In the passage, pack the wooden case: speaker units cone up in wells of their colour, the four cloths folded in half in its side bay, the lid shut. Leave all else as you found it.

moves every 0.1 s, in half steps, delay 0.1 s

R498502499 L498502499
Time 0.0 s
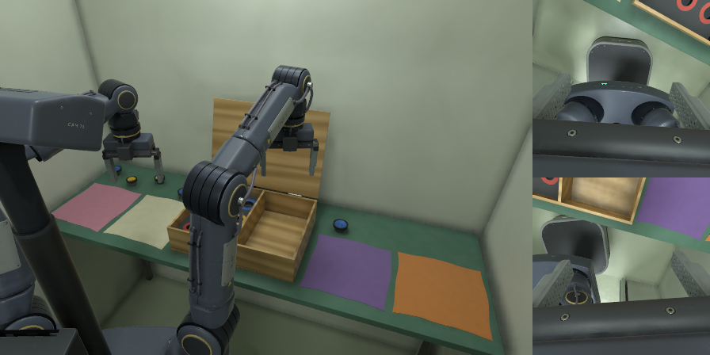C532 R515615437500600500600500502110e480585373 L416625443500600500600500502110e366587387

B503497495
B511489482
R503502499 B521478466
L506502501 B530468451
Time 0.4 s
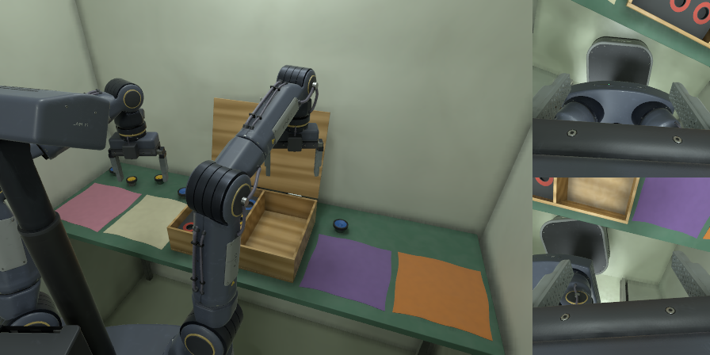C532 R520615436500600500600500499110e482585373 L421625446500600500600500498110e368587390

B536460439
B539456433
B538457434
B536460438
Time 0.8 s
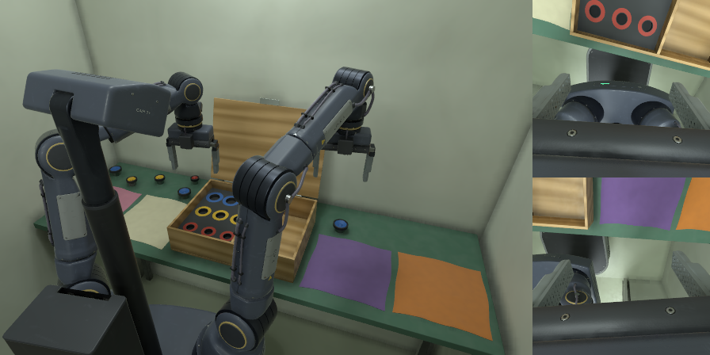C532 R552615432500600500598500481110e501585377 L456625460500600500598500480110e392587412

B530468450
B522476463
B512487480
hold
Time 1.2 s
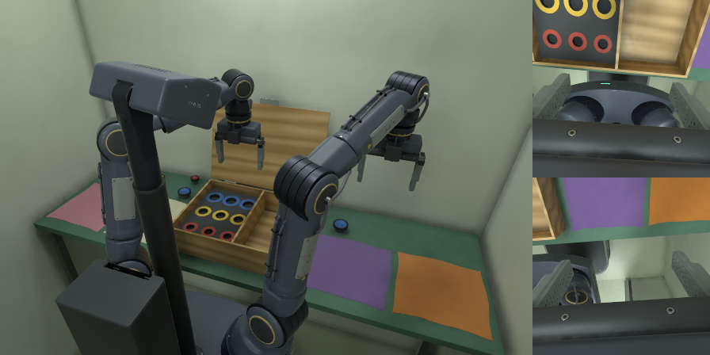C532 R575615425499600500595500468110e519585377 L484626465500600500594500467110e416587429

hold
hold
L500502500
hold
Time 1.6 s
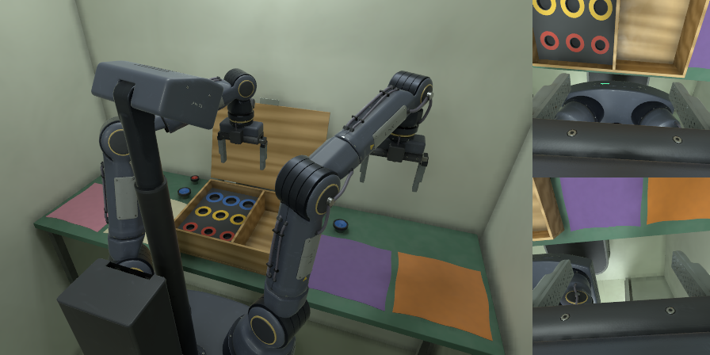C532 R575615425500600500595500467110e520585377 L484625465500600500594500467110e418587430

hold
L503494518507500497482
L508488540515500495500
L514480561524500491500
L518474577530500490500
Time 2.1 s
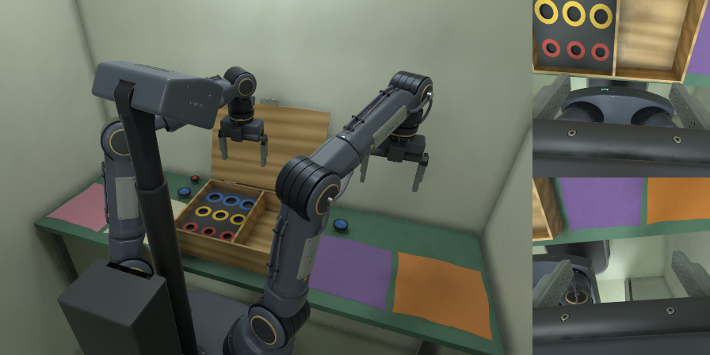C532 R575615425500600500595500467110e520585377 L485624470502600505594500467110e419587430

L518472584532500489500
L518472584533500488500
L518470584533500488500
L518468584533500488500
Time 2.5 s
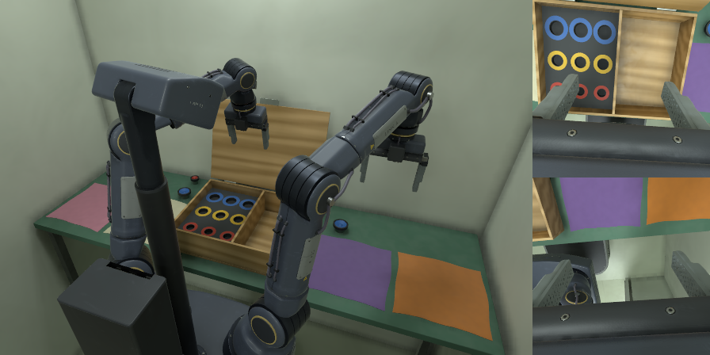C532 R575615425500600500595500467110e520585377 L489618487509596526594500467092e422588432

L518468584532500489500
L518468584532500489500
L520468585533500488500
L519466583533498488500
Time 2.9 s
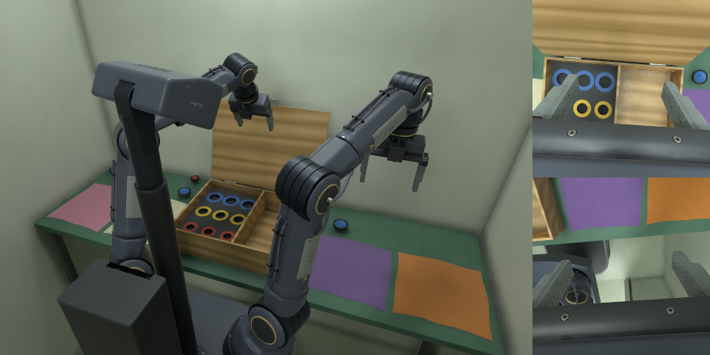C532 R575615425500600500595500467110e520585377 L494610507517585550594500467092e426590435

L518466582533500488500
L519468580533500488500
L515468575531500488500
L514472565527500491500
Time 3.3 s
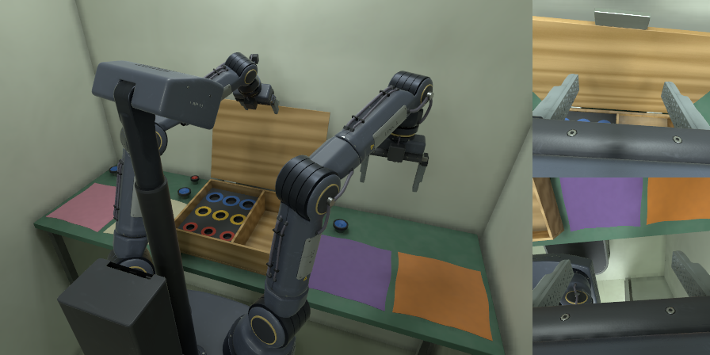C532 R575615425500600500595500467110e520585377 L498604522523571566595500467092e428591437

L511478551521500492500
L508486536516500493500
L503492518509500496500
hold
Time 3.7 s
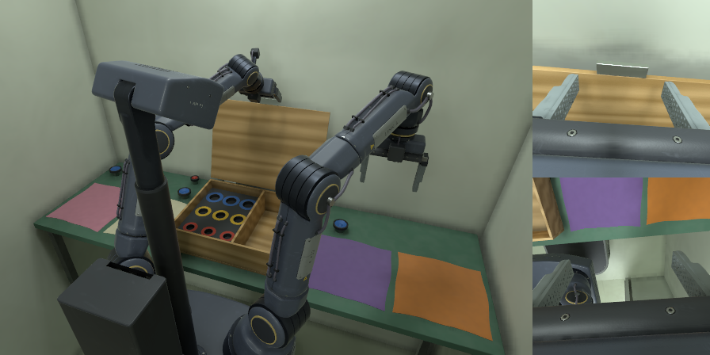C532 R575615425500600500595500467110e520585377 L500599534526559576595500467092e431593440

hold
hold
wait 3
L498502496
hold
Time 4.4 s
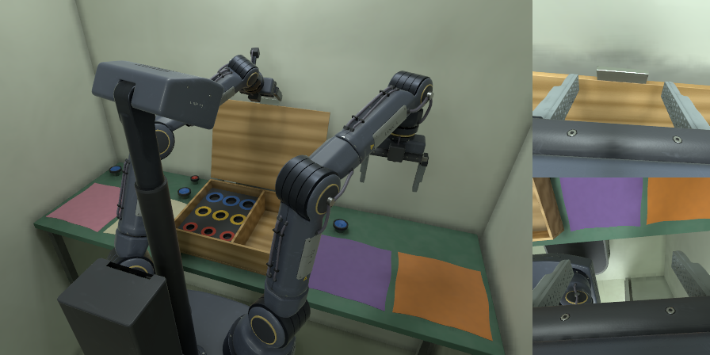C532 R575615425500600500595500467110e520585377 L501599535527557577595500467092e431593440

hold
hold
L501504506
L504510512
L506516518
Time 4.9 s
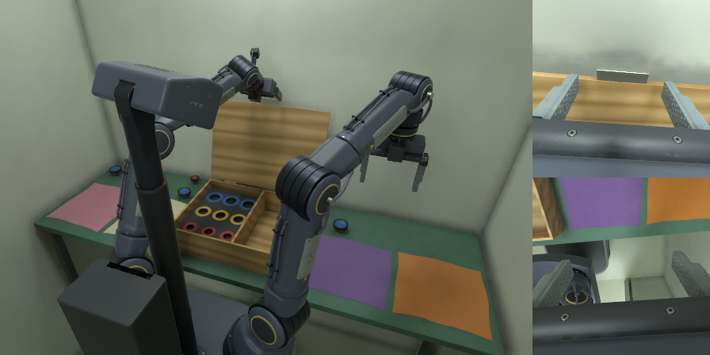C532 R575615425500600500595500467110e520585377 L501600536527557577595500467092e431593441

L507516519
L508516521
L510518522
L510518522
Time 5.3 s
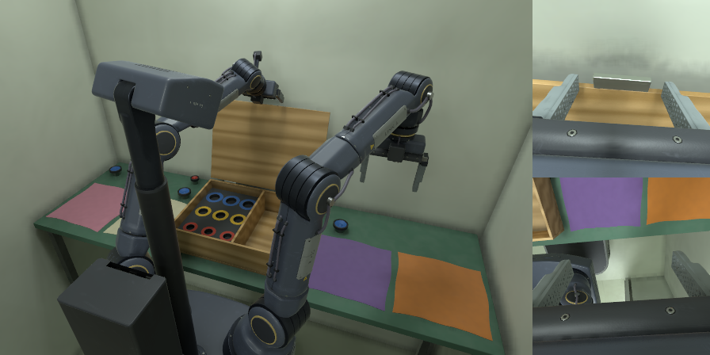C532 R575615425500600500595500467110e520585377 L503603540527558577595500467092e433595443

L507514519
L505514515
L504510509
L501504503
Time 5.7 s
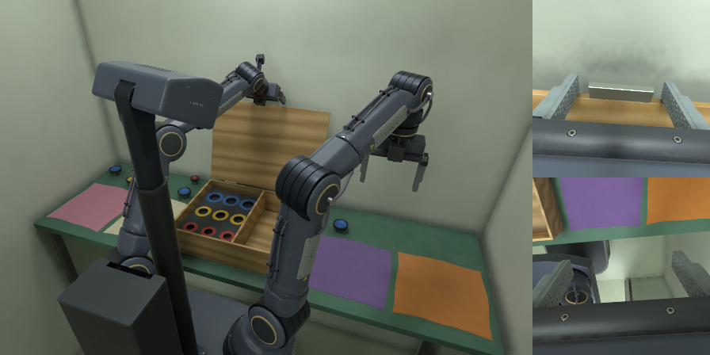C532 R575615425500600500595500467110e520585377 L504606544527558577595500467092e436597446

hold
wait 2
L499502497500500500495
hold
L498500499500500500495
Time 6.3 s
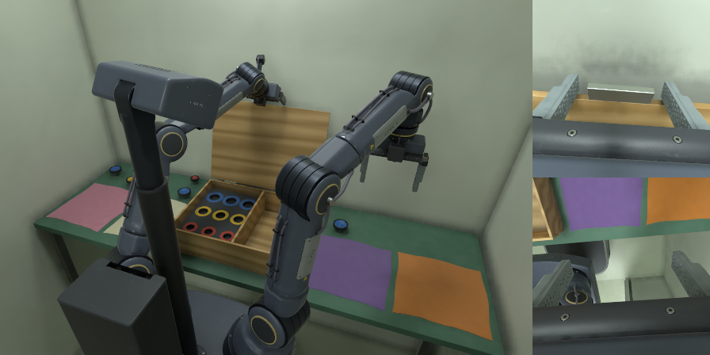C532 R575615425500600500595500467110e520585377 L504606544527558577595500467090e437597446

L498500499500500500495
hold
L499502497500500500495
L498500499
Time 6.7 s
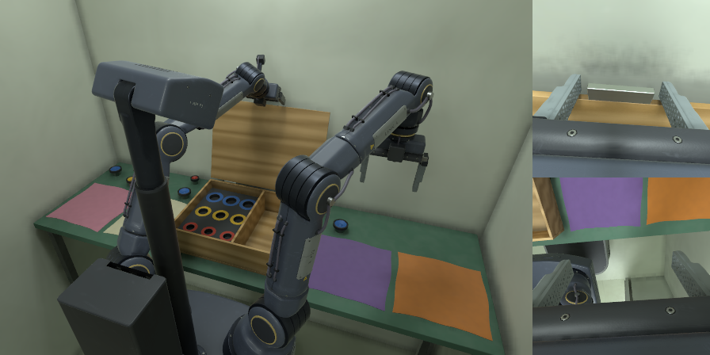C532 R575615425500600500595500467110e520585377 L504606544527558577595500467082e437597446

L498500499500500500495
hold
L499500497500500500495
hold
L498500499501500498495
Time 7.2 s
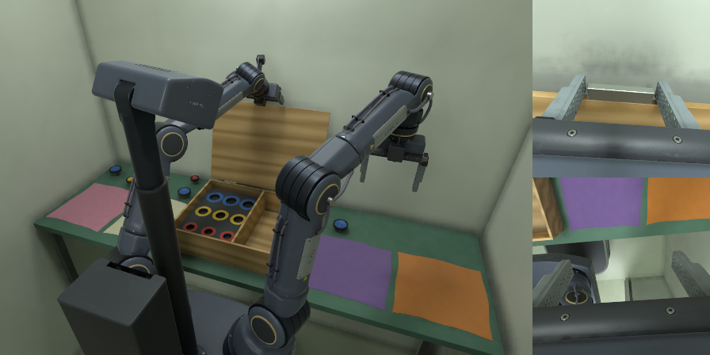C532 R575615425500600500595500467110e520585377 L504606544527558577595500467077e437598446

hold
L498500499500500500495
hold
L499502497500500500495
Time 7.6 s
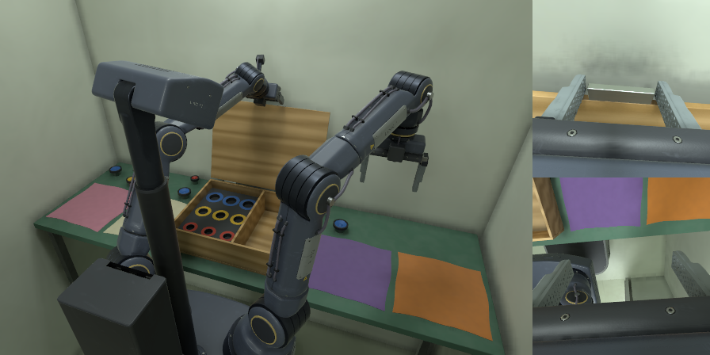C532 R575615425500600500595500467110e520585377 L504606544527557577595500467075e436597446

L498502499500500500495
L498500499
L498500499500500500495
L499500497500500500495
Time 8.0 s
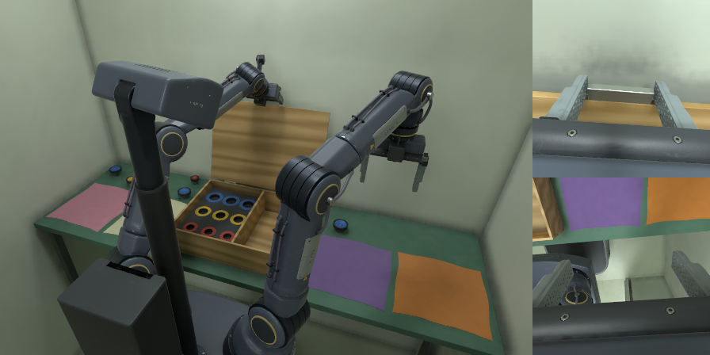C532 R575615425500600500595500467110e520585377 L504606544527558577595500467070e437598446

hold
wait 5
L494496482
L489492465497500501500
L483490447493500503500
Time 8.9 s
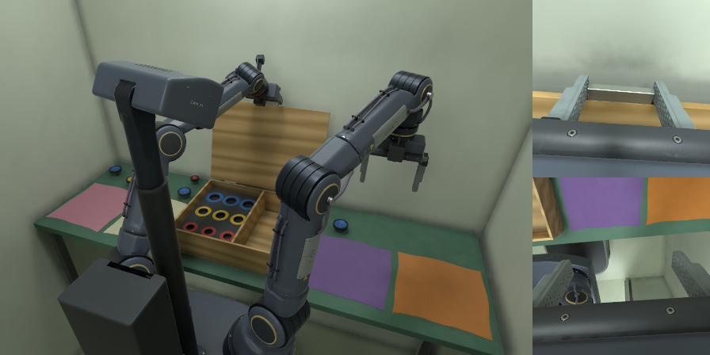C532 R575615425500600500595500467110e520585377 L503605541527558577595500467070e435596444

L480490441492500502504
L477492434491500504500
L477494434491500504504
L479498435491500504500
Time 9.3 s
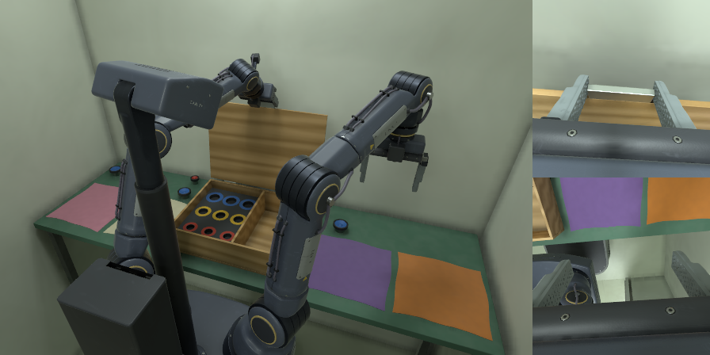C532 R575615425500600500595500467110e520585377 L500603530525562574595500467070e430592439

L477500434491500504500
L477502434491500504500
L477504434491500504500
L477508434491500504500
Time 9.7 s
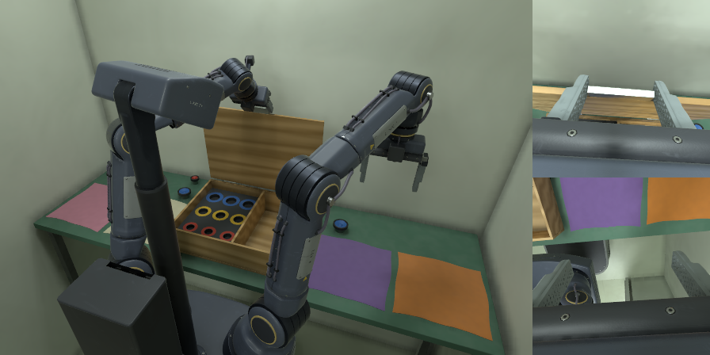C532 R575615425500600500595500467110e520585377 L495604517524567570594500467070e422588432

L477510434491500504500
L477514434491500504500
L479516435491500504500
L479518435491500504500
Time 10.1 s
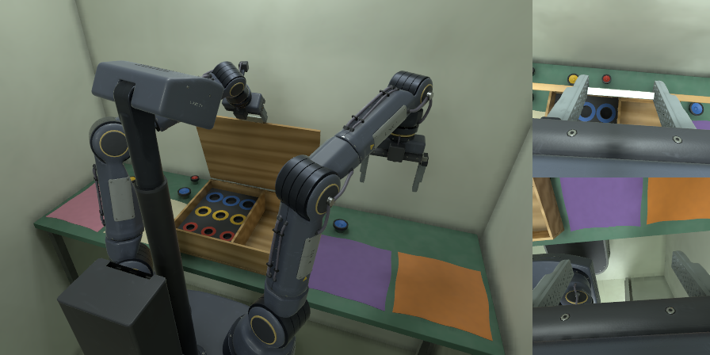C532 R575615425500600500595500467110e520585377 L490606503523572566595500468070e414586426

L478520437491500504500
L480522438491500504500
L480522438491500504500
L480526438491500504500
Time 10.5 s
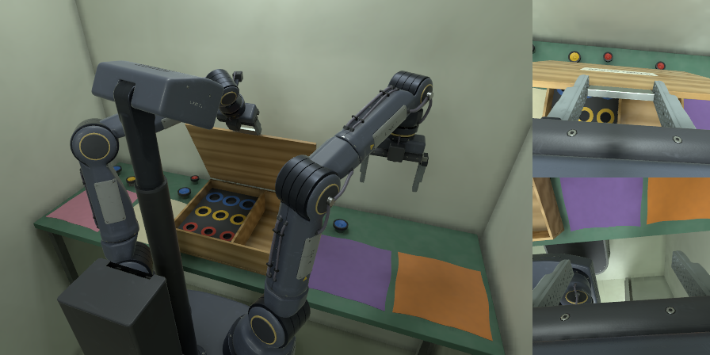C532 R575615425500600500595500467110e520585377 L486611491521577561595500467070e406586422

L479526440491500504500
L480530441491500504500
L480532441491500504500
L481536443491500504500
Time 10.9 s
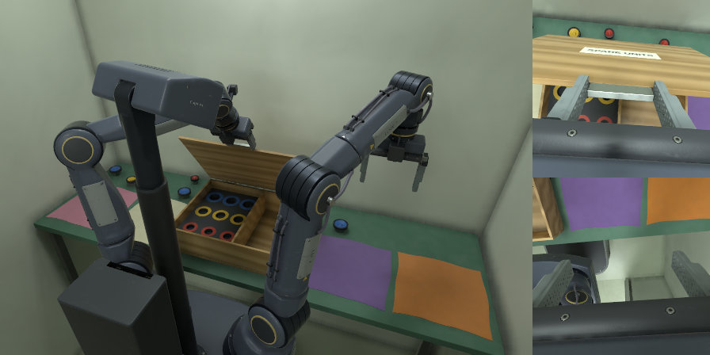C532 R575615425500600500595500467110e520585377 L481619478519581555594500467070e398586419

L481538443491500504500
L482542446491500504500
L483542447491500504500
L484544450491500504500
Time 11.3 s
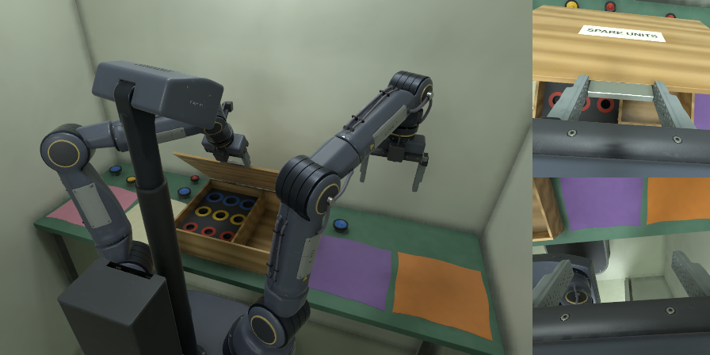C532 R575615425500600500595500467110e520585377 L478627469518584551595500467070e394587418

L483548452491500504500
L483550454489500503500
L485552456488500504500
L486552458488500504500
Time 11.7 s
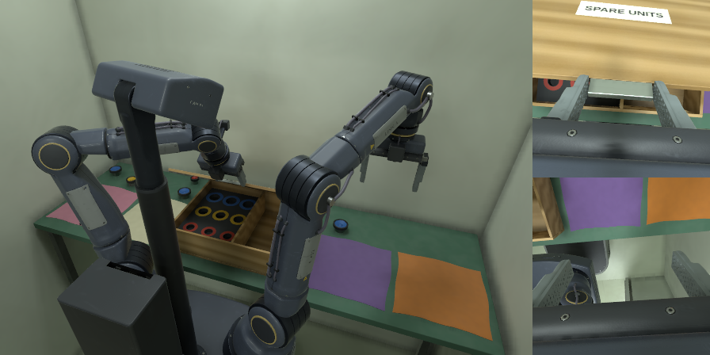C532 R575615425500600500595500467110e520585377 L475638460516587546594500467070e390588417

L486554461489500503500
L488556462491500504500
L489558465491500504500
L489558468489500503500
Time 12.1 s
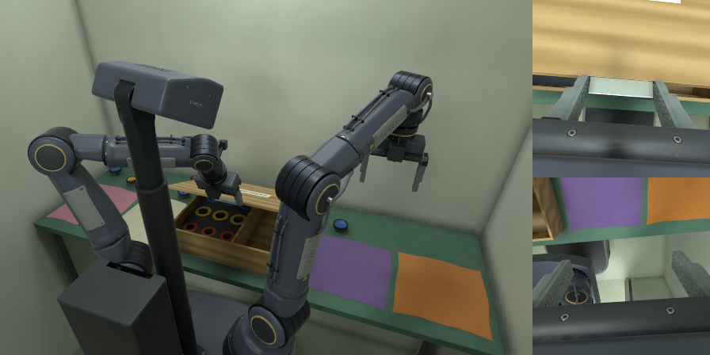C532 R575615425500600500595500467110e520585377 L473650453514590541594500467070e388589416

L489562468488500504500
L492562471488500504500
L492562474488500504500
L493562477489500503500
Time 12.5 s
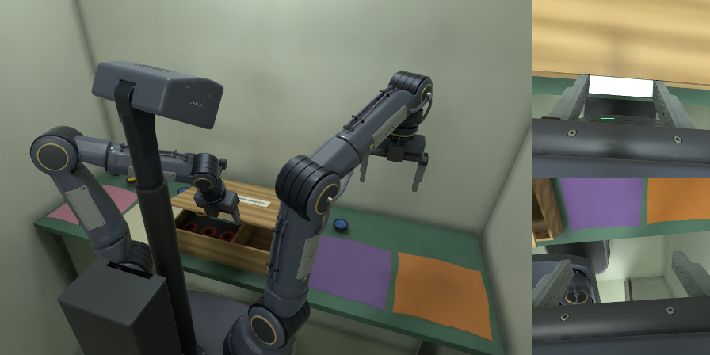C532 R575615425500600500595500467110e520585377 L471663448512593535594500467070e389588416

L494564480488500504500
L494560482490500505500
L497554486491500504500
L497544489492500502500
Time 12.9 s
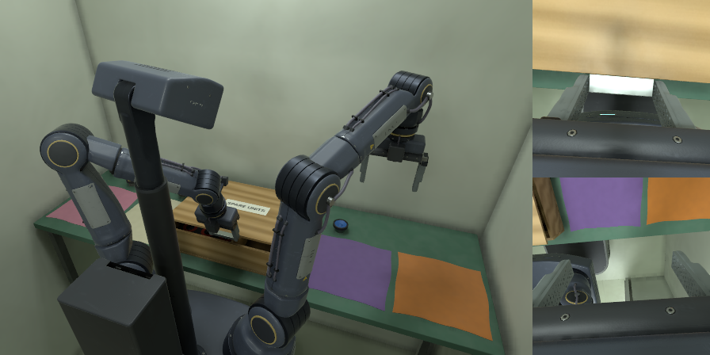C532 R575615425500600500595500467110e520585377 L470676445510595530594500467070e394587418

L498532492
L497518493494500501500
hold
hold
